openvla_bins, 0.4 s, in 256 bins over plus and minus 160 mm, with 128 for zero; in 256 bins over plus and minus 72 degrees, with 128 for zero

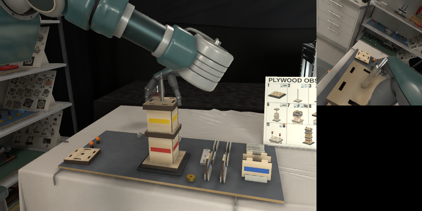R 10 -16 906, -11 99 10, -95 -13 27, 96, tips 20 -18 121, 21 97 125, 3 95 125, -14 95 122, -28 111 98. Base. Camera 498, -5 -96 -29

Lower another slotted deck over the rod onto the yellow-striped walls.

129 128 128 128 128 128 255 133 113 125 127 137 127 128 142 129 127 142 128 128 130 126 128 128 128
